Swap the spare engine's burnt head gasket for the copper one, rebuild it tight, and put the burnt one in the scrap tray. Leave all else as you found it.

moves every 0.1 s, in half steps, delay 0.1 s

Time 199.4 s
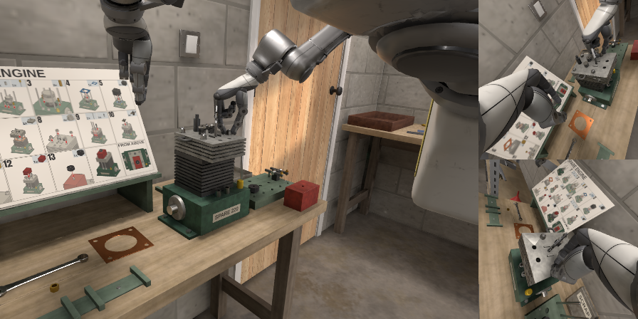C517 R498539451501600500400501492000t517539634i517564635m507547573r489544564e597448478 L455515401500600500520500402011t515469634i517430636m506453580r489457571e448459287

R503500500500514500500t500499500i500501500m500500502
R504500499499560499500
R504500502500590500500t500500499i500501500e504568527
R501500501501604501500t500499500i500501500
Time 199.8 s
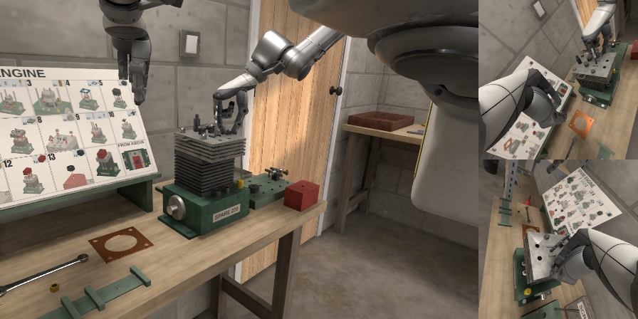C517 R498539450501600500400501496003t516537634i517565636m507548574r489544566e598449479 L455515400500600500520500402011t515469634i517430636m506453580r489457571e448459287

R500500500501606501500t499497500i499502500e441520490
R500500497501606501500i499503499
R500498497503606500500e409492465
R501498499501606499500
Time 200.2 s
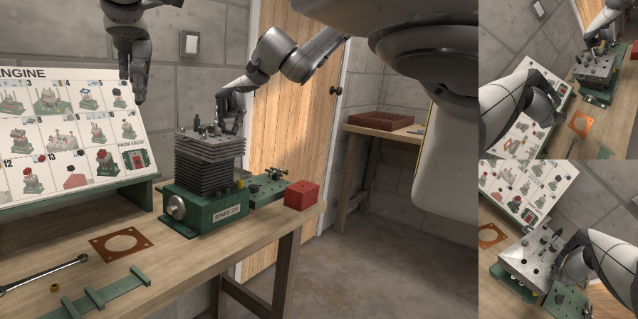C517 R497539451500600499425501566006t516535634i517567635m507548575r489544566e589455478 L455515401500600500520500402011t515469634i517430636m506453580r489457571e448459287

R501498499501606499500m500500501e402494449
R501498499503606497500i500500501m500500502r500499502
R502498496503588497500t500502500m500499505r500499505
Rt500504500i500497500r500500505
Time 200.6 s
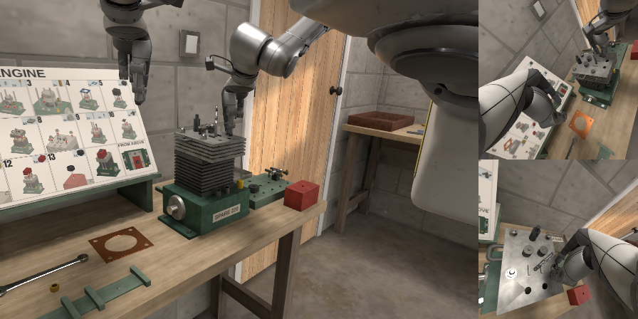C517 R497539451499600499491501600008t516534634i516568635m507548576r489544567e571454469 L455515400500600500520500402011t515469634i517430636m506453580r489457571e448459287

Ri500495500
R506498500501504499500t501503500i501495500
Rt500499500i501495500
R501500499500500500500
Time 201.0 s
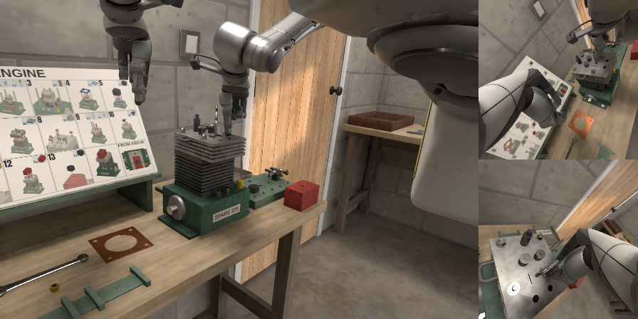C517 R498539451500600500512500599003t516537634i517565636m507547580r489544572e566454466 L455515401500600500520500402011t515469634i517430636m506453580r489457571e448459287

R501500501500480500500t500504499i500495499r500500499
R503500500500440500500t501509498i501491497m500500497r500500497e540494525
R503500500500408500500t501512497i502488496
R504500499499396501500t501511497m500500496r500500497
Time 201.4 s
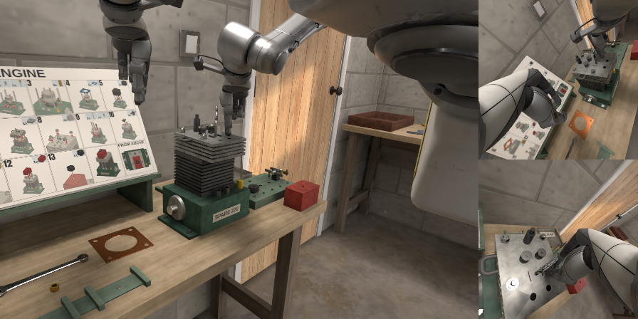C517 R497539451500600500493500600002t516537634i517563636m507547579r489544570e570454468 L455515400500600500520500402011t515469634i517430636m506453580r489457571e448459287

R504500499499394501500t501512497i502488496m500500497r500500497e592506548
R504500499499394501500t501512497m500500497r500500497
R504500499499394501500t501512496m500500497r500500497
R504500499497394503500t501511496m500500497r500501497e576504525
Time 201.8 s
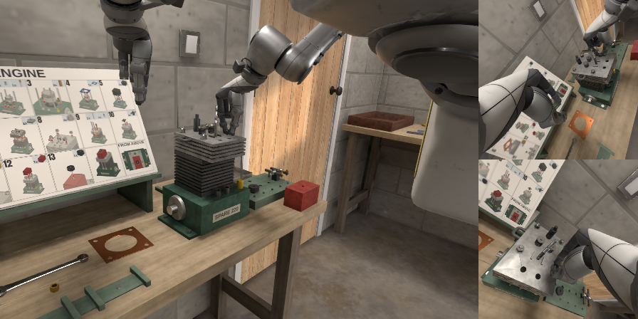C517 R497539451501600501427500568000t516538634i517563636m507547575r489544566e587454477 L455515401500600500520500402011t515469634i517430636m506453580r489457571e448459287

R504500499497396503500t501511496m500500497r500501497
R504500499499402501500t501511497m500500497r500501497
R504500499497412500500t500509498i501491497e487432471
R503500500497448503500t500503499i501496499m500500501r500500501
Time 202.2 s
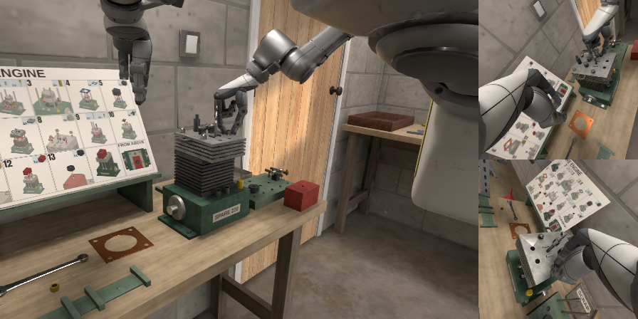C517 R497539451501600501400501500000t517539634i517563636m507547571r489545562e598451479 L455515401500600500520500402011t515469634i517430636m506453580r489457571e448459287

R501500499499490501500t500499500i500499500
R504500499499536499500i500501500
R504500499500574500500t500500499e512564527
R503500503501596501500t500499500i500501500
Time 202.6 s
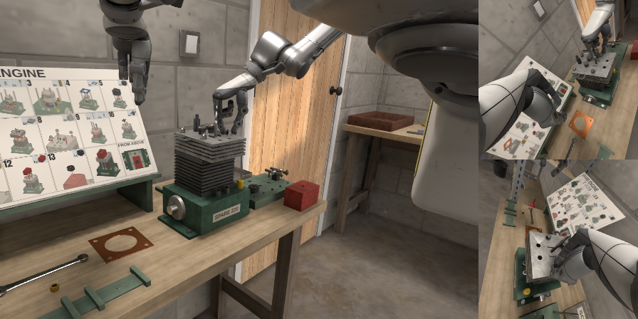C517 R497539450501600500401501487002t516537634i517564636m507547571r489545563e598448478 L455515400500600500520500402011t515469634i517430636m506453580r489457571e448459287

R501500501501604501500t499497500i499502500
R501500499501606501500i499503499e433514484
R500500497501606501500
R500498497501606499500t500499500i500503500e405490461
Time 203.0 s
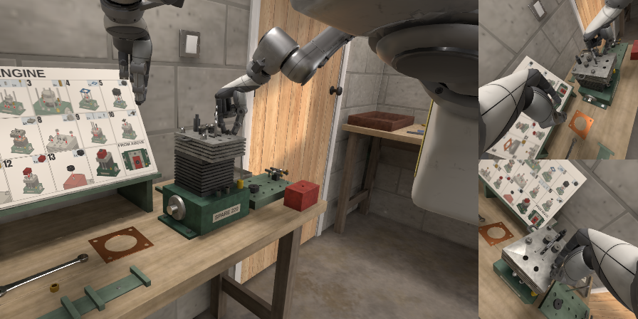C517 R498539451500600499423500564006t516535634i517567635m507547572r489545563e588456478 L455515401500600500520500402011t515469634i517430636m506453580r489457571e448459287

R501498499501606499500
R501498499503606497500e401498448
R501498499503604497500m499500507r500499507
R501498499503572497500t501503500i500497500m499500509r500499508
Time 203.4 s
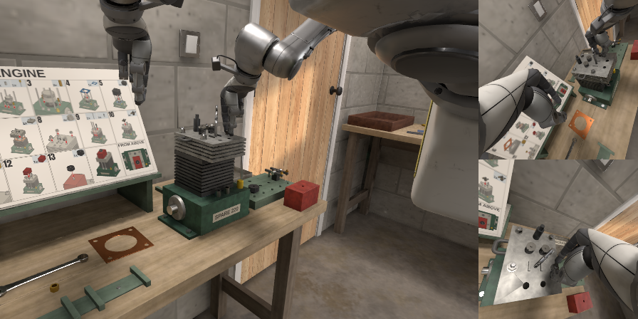C517 R497539451499600499480501598007t516534634i517569635m507547572r489545563e574455471 L455515400500600500520500402011t515469634i517430636m506453580r489457571e448459287

Rt501504500i500495500
R506498500501506499500i500495500
R506498500500504500500t500499500i501495500
R503498500500506500500t500501499i500498499
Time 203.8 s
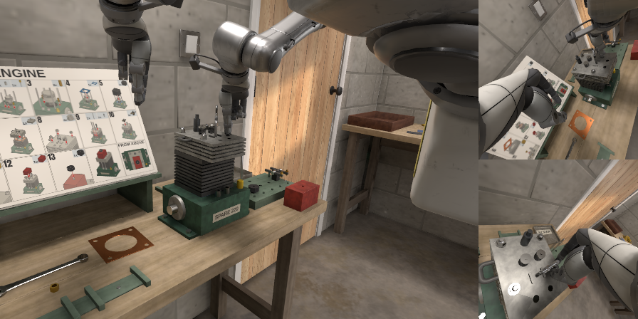C517 R497539451500600500511500599004t516536634i517565636m507547580r489544571e567455467 L455515400500600500520500402011t515469634i517430636m506453580r489457571e448459287

Rt501506498i501495498m500500498r500500499
Rt501511497i501491497m500500496r500500497
Rt501510497
R503498500t500509498i501491497m500500497r500500497
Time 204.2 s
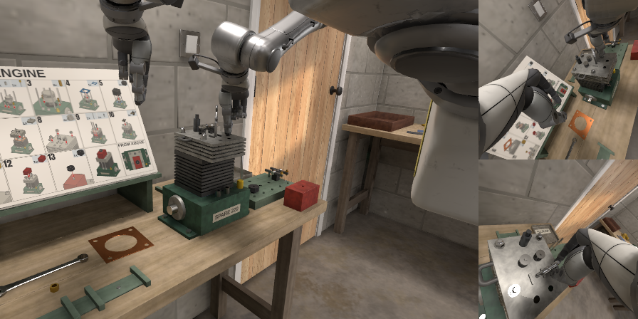C517 R497539451500600500514500599002t516537634i517564635m507547579r489544570e566455466 L455515400500600500520500402011t515469634i517430636m506453580r489457571e448459287

Rt501509498m500500497r500500497
R503498500500496500500t501509498i502490497m500500497r500500497
R503498500500492500500t501510497m500500497r500500497
R503498500500464500500t501510497m500500497r500501497e521498513
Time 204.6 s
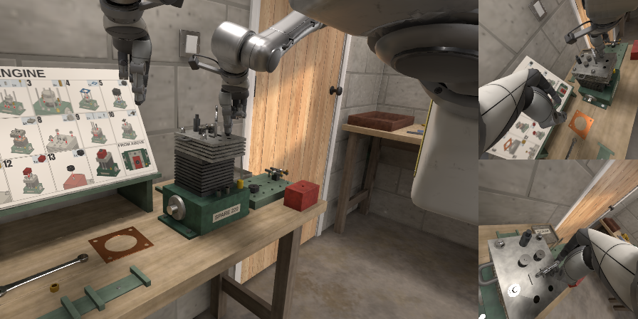C517 R497539451500600500513500599002t516538634i517563635m507548575r489544566e566455466 L455515400500600500520500402011t515469634i517430636m506453580r489457571e448459287

R503498500501426501500t501510497m500500497r500501497
R503498500500402503500t501510497m500500497r500501497e574498543
R506500500499396501500
R503498500499394501500t501510497m500500497r500501499e592508545
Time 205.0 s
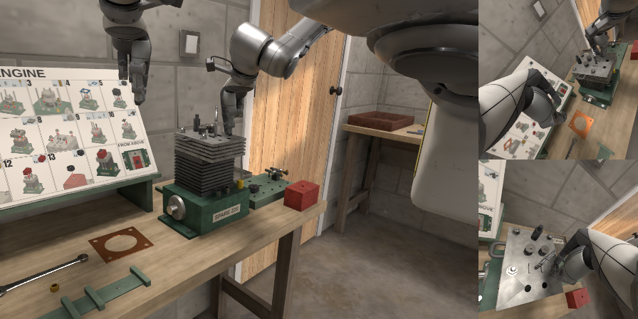C517 R497539451500600500468500595001t516538634i518563635m507548571r489545562e575454472 L455515400500600500520500402011t515469634i517430636m506453580r489457571e448459287

R503498500499394501500
R504500499499394501500e584508531
R504498499499394501500
R504500499497400503500e542478504
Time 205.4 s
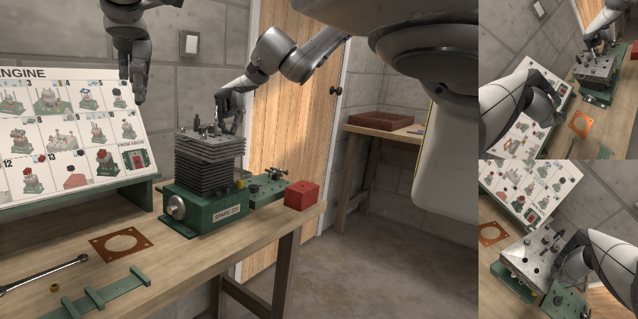C517 R497539451501600501411501546001t517538634i518563635m507548568r489546561e593455479 L455515401500600500520500402011t515469634i517430636m506453580r489457571e448459287

R504500499496408501500
R503500500496426501500t501506498i501493498m500501500
R501498499497462503500t500501500i500498500m500501500
R501500499499504501500t500499500i501500500m500499500
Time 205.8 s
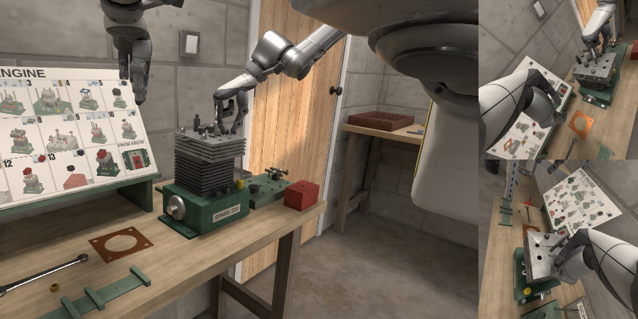C517 R498539451501600500402501482001t517539634i517564636m507548568r489546561e597446477 L455515401500600500520500402011t515469634i517430636m506453580r489457571e448459287

R504502499500552500500i500501500m500499500
R504500502500586500500t500499500
R501500501500602500500i500501500
R500500500500606500500t500497500i500502500e444526493
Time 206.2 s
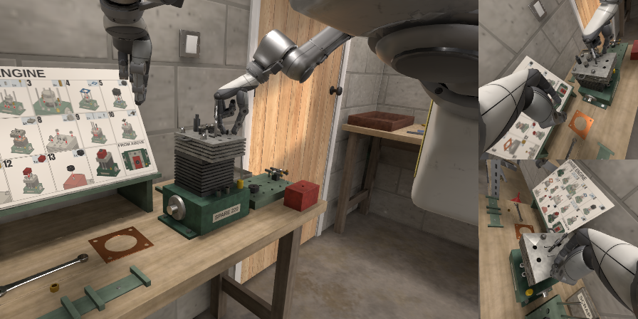C517 R498539451501600500401501510003t516538634i518566636m507548568r489546561e599454481 L455515401500600500520500402011t515469634i517430636m506453580r489457571e448459287

R500500497501606501500
R500498497503606500500i499502500e408498466
R501498499501606499500i499502499
R501498499503606497500m500500501e398496451
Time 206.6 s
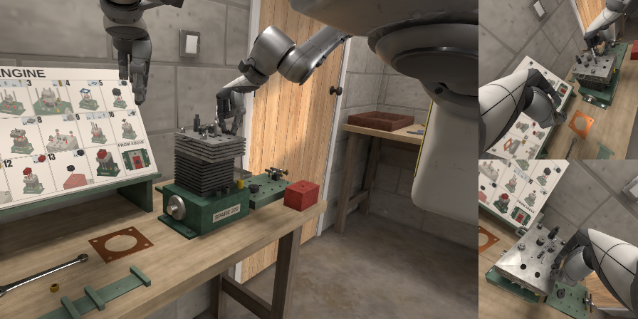C517 R498539451499600498435501576006t516535634i518567636m507548568r489546561e586457478 L455515400500600500520500402011t515469634i517430636m506453580r489457571e448459287

R501498499503606497500m500500504r500499503
R500498497503596497500i499500501m500499512r500498511e418502451
R503498497503556497500t501503501i500498501r500498510
R504498499503516497500i500497501
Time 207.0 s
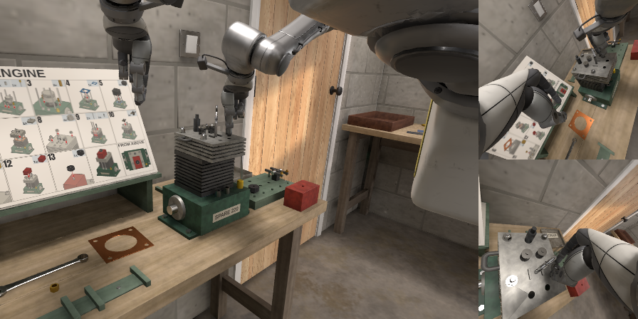C517 R497539451499600499504501600007t516535634i517569635m507547574r490544565e569457469 L455515400500600500520500402011t515469634i517430636m506453580r489457571e448459287

R506498500501504499500t501504500i501494500
R503498500500504500500t500500499i500493500
R503500500500500500500i500493500
R501500499500486500500t501505499i501496498
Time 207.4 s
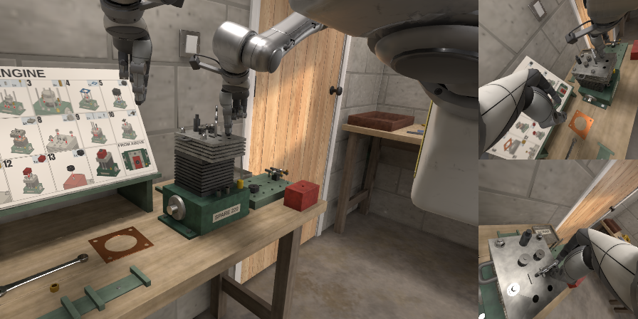C517 R498539451500600500513500599003t516536635i517565636m507547580r489544571e566456467 L455515401500600500520500402011t515469634i517430636m506453580r489457571e448459287

R501500499500448500500t501511498i501492497m500500498r500500498
R503500500500414500500t501514496i502488495m500500496r500500497e561500538
R504500502499398501500t501512496r500500497
R506500500499394501500t501512497m500500497r500500497e591506546
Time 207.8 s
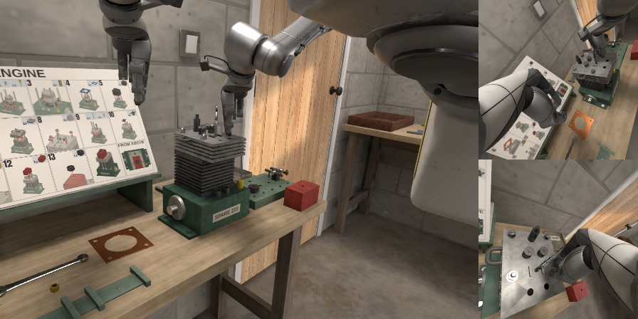C517 R497539451501600500479500598001t516538634i517563636m507547578r489544569e573456471 L455515400500600500520500402011t515469634i517430636m506453580r489457571e448459287

R506498500499394501500t501511497m500500497r500500497
R504498502499394501500t501511497m500500497r500500497e591508535
R504498502499394501500t501511497m500500497r500500497
R504500502497396503500t501511496m500500497r500501497e560490514
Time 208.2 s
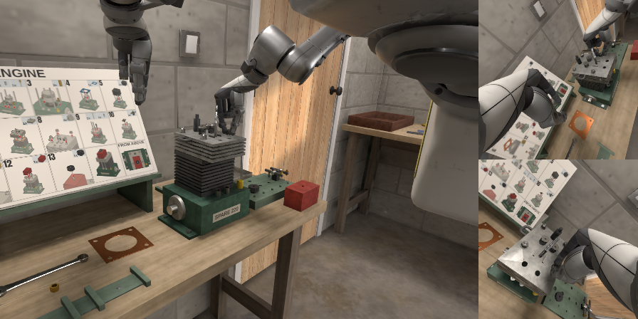C517 R497539450501600500417501556000t517539634i517563636m507547574r489544566e591457479 L455515401500600500520500402011t515469634i517430636m506453580r489457571e448459287

R504500502497404503500t500511497m500500497r500501497
R506500500497412503500t500510497
R501498501497440503500t500504499i501494499r500499500e484442474
R501498501499478501500t500499500i500499500m500500502r500499502
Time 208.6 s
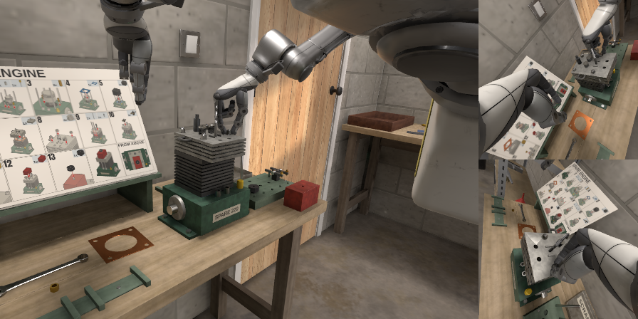C517 R498539450501600501401501488000t517539634i517564636m507547571r489545562e599450479 L455515401500600500520500402011t515469634i517430636m506453580r489457571e448459287

R503500500500526500500t500499500i500501500m500500502e509540516
R503500500499570499500
R503500503500598500500t500499500i500501500
R501500501501606501500i500501500
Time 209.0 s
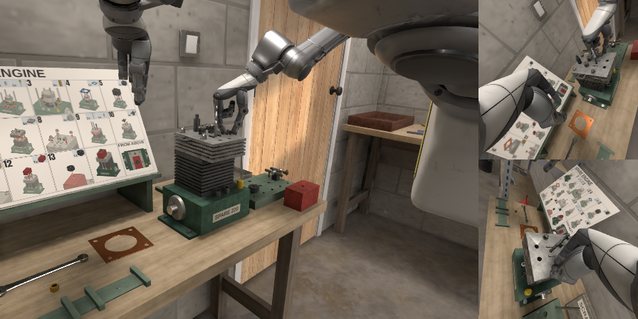C517 R498539450501600500400501500003t516537634i517565636m507547572r489544564e600454481 L455515400500600500520500402011t515469634i517430636m506453580r489457571e448459287

R501500499501606501500t499496500i499503499
R500500497501606501500e416506475
R500498497503606500500t500498500i499504500
R501498499503606497500i500502500e401492456
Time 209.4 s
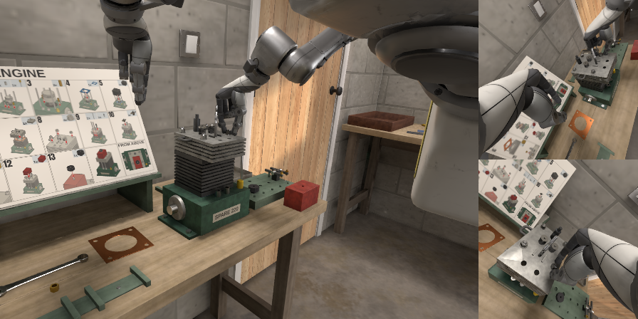C517 R497539451499600499435501576008t516533634i516568635m507547572r489544564e584459478 L455515401500600500520500402011t515469634i517430636m506453580r489457571e448459287

R501498499503606497500i500499500m500500502r500500503e400486446
R501498499503606497500t500501500i500501500m499500506r500500506e405488444
R503498497503578497500t501505500i500497500m499500507r500500507
R503498497501532499500t501505500i500496500
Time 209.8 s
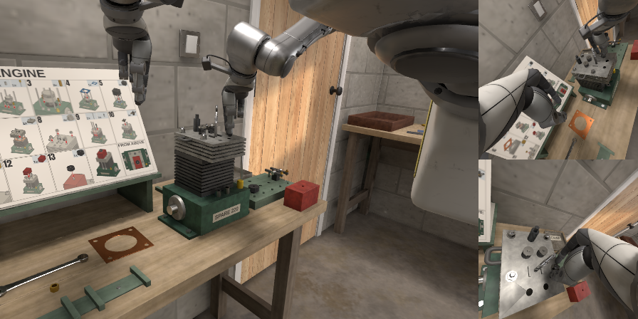C517 R497539451499600499497501600008t516534634i517568635m507547575r489543567e570457470 L455515400500600500520500402011t515469634i517430636m506453580r489457571e448459287

R503498500501506499500t501505500
R504498502501504499500t501505500i501496500
Rt500500499i500496500
R503498500500496500500t500502499i500499500
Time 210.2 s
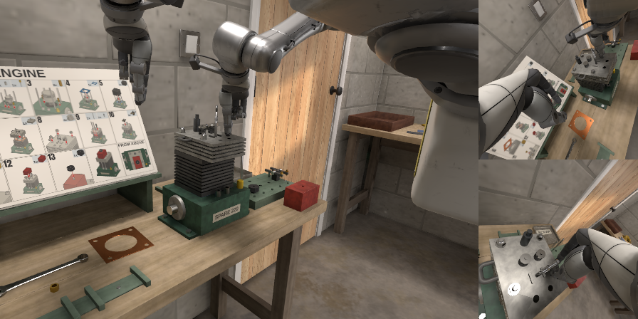C517 R497539451500600500512500599002t516538635i517565635m506547580r489544572e567458467 L455515401500600500520500402011t515469634i517430636m506453580r489457571e448459287

R503498500500468500500t501507498i501496498r500500499
R504500502500430500500t501511497i501492497m500500497r500500497e550494530
R504498502500404500500t501514496i501489496
R506498500499394501500t501513496m500500497r500500497
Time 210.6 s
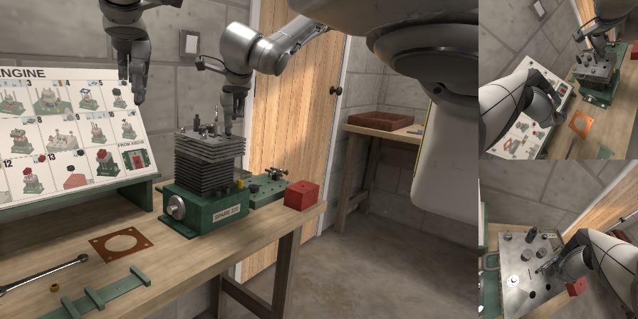C517 R497539451500600500488500599001t517538634i517564635m506547579r489544570e571457470 L455515400500600500520500402011t515469634i517430636m506453580r489457571e448459287

R504498502499394501500t501513496i502490497m500500497r500500497e592510545
R504498502500394503500t501512496m500500497r500500497
R503498500499394501500t501512496m500500497r500500497e587502531
R503498500497394503500t501512496m500500497r500501497
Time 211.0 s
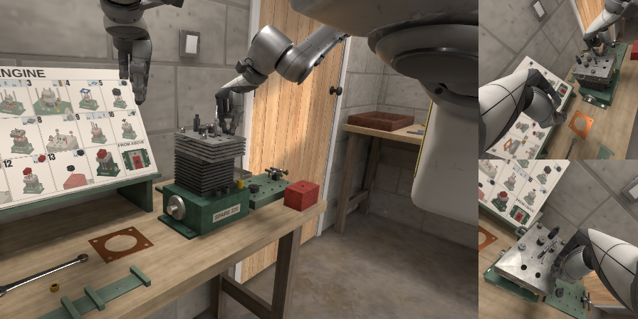C517 R497539451501600501423500564000t517539634i517563635m507548575r489544566e589458479 L455515401500600500520500402011t515469634i517430636m506453580r489457571e448459287

R503498500497398503500t501512497m500500497r500501497e547478506
R503500500497406503500t501512496m500500497r500501497
R501500499499422501500t501507498i501493498r500500499e484428471
R501498501t500501499i500498499m500500501r500500501
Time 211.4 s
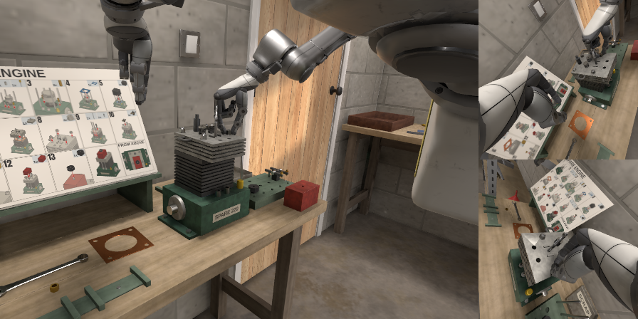C517 R498539451501600500401501488000t517540634i517564635m507548571r489545562e598448478 L455515401500600500520500402011t515469634i517430636m506453580r489457571e448459287

R501498499499504501500t500499500i500500499m500500502
R504500499499554499500i500501500e515568527
R504498502499576501500t500500499i500501500
R503496503501554504500t500499500i500501501
